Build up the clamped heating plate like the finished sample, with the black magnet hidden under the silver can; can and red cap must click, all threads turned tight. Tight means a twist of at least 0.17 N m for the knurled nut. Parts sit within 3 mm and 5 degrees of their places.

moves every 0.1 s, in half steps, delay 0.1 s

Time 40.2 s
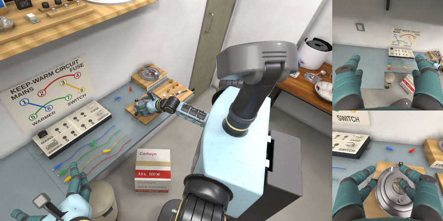C548 R483729457429553546552497585049t519467631i519533631m481534630r481466631e590698399 L449625292438546563566488574112t519566631i519434631m481434631r481566631e504666229

hold
R502520502t500512500i500488500m500488501r500512500
R502506502
R502494502t500511500i500489500r500512500
R500480502m500488500r500506500
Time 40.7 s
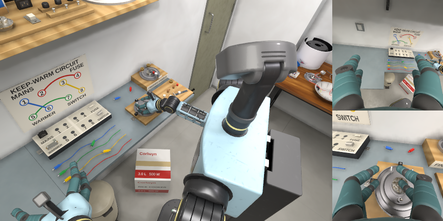C548 R484728457429555545553498585028t519478631i519523631m481532632r481476631e591698399 L448625293438546563566488574112t519566631i519434631m481434631r481566631e504666229

R500456500i500497499m500496499r500503499
R503432505496502501500t500505499i500491498m500493498r500509498
R523420524496506497500t500509498i500486496m500490497r500514496
R545422549497510495500t500499500i500501500m500496500r500501500
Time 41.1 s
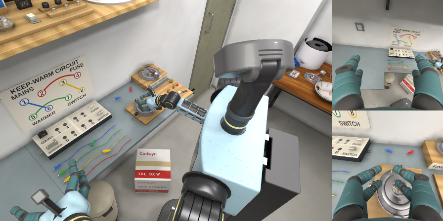C548 R484720458430556544554501584016t519483630i519515630m481522630r481484630e591698400 L448625293438546563566488574112t519566631i519434631m481434631r481566631e504666229

R570450577495514493500t500498501i500503501m500500501r500498501e528482544
R587484599493516491500t500495501i500508502m500501502r500493502e538478546
R597508611494516489500e540474546
R603520614494518489500e539474540
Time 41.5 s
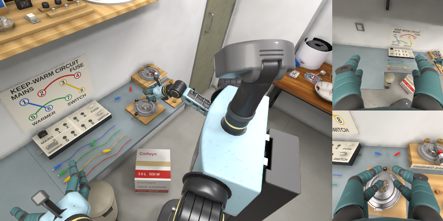C548 R496715472436561547560501580022t519481631i519519631m481520631r481481631e596695407 L448625293438546563566488574112t519566631i519434631m481434631r481566631e504666229

R599526609494518489500
R593534600494518489500
R573548581495514491500
R551562556495512493500
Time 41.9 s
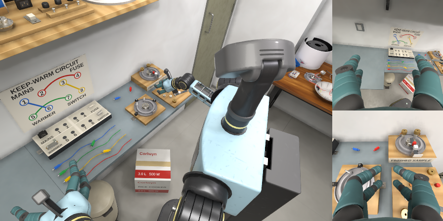C548 R511720488444566550567500574023t519480631i519520631m481520631r481480631e600691413 L448625293438546563566488574112t519566631i519434631m481434631r481566631e504666229

R530566531
R514560514
R508540503
R504522501
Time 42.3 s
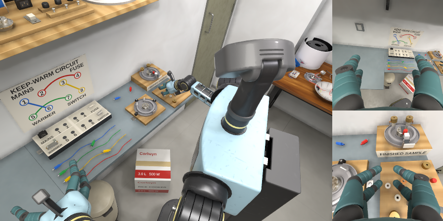C548 R514730493447568551569500572023t519480631i519520631m481520631r481480631e600692412 L448625294438546563566488574112t519566631i519434631m481434631r481566631e504666229

hold
hold
hold
hold
R500512498
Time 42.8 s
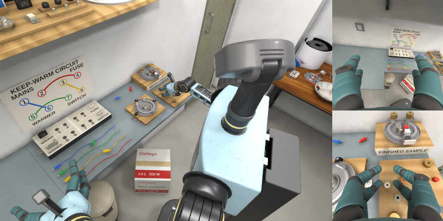C548 R514731493447568551569500572023t519480631i519520631m481520631r481480631e599692412 L448625294438546563566488574112t519566631i519434631m481434631r481566631e504666229

R500524498
R501532496e496502497
R500530498e496502497
Re498502498
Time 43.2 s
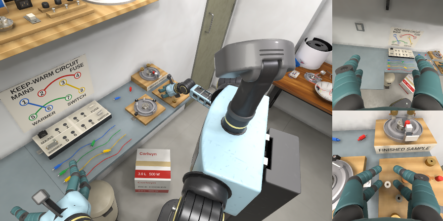C548 R514735492447568551569500572023t519480631i519520631m481520631r481480631e599692412 L448625293438546563566488574112t519566631i519434631m481434631r481566631e504666229

R500510498
hold
hold
hold
hold
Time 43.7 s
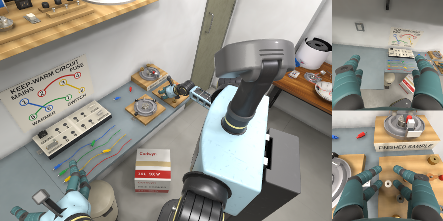C548 R514737492447568551569500572023t519480631i519520631m481520631r481480631e598693412 L448625293438546563566488574112t519566631i519434631m481434631r481566631e504666229

hold
Rm500495499r500504499
Rm500494498r500506498
Rm500494498
Rm500494498r500506498
Rr500505499
Rm500496499r500505498
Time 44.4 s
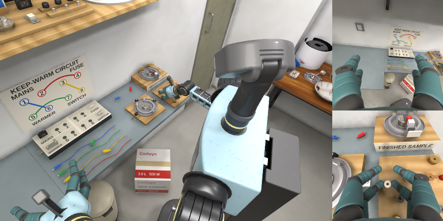C548 R514737492447568551569500572023t519480631i519520631m481515630r481485629e598693412 L448625293438546563566488574112t519566631i519434631m481434631r481566631e504666229

Rm500496499
hold
Rm500495499r500504499
hold
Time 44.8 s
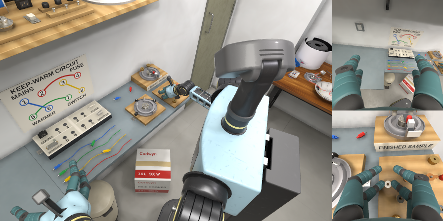C548 R514737492447568551569500572023t519480631i519520631m481515630r481486629e598693412 L448625293438546563566488574112t519566631i519434631m481434631r481566631e504666229

hold
R502492500
R502480500
R502458500
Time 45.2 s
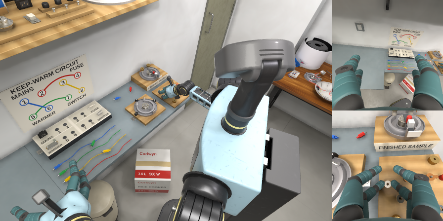C548 R514736492447568551569500572023t519480631i519520631m481514630r481486629e599693412 L448625293438546563566488574112t519566631i519434631m481434631r481566631e504666229

R498436498
R485414492500490498500e516482529
R466402483500478498500
R434418468500466498500
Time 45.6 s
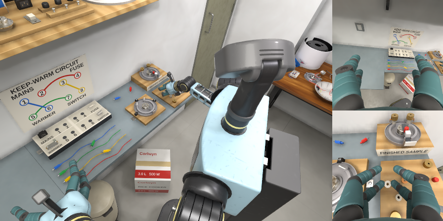C548 R513726492446568550568500574023t519480631i519520631m481514630r481486629e600691415 L448625293438546563566488574112t519566631i519434631m481434631r481566631e504666229

R404446452500460498500
R387474443500458498500
R383490443500460498500
R394506448500464498500
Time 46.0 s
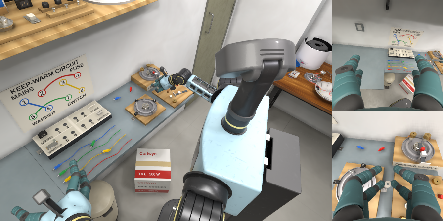C548 R498717484438569538551499586023t519480631i519520631m481514630r481486629e595689424 L448625294438546563566488574112t519566631i519434631m481434631r481566631e504666229

R414518455500472498500
R442532469500482500500
R468538481
R487532490
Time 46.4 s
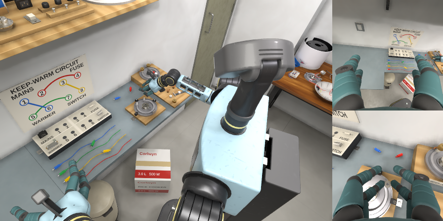C548 R484721477434570529538498592023t519480631i519520631m481514630r481486629e588690427 L448625294438546563566488574112t519566631i519434631m481434631r481566631e504666229

hold
hold
hold
hold
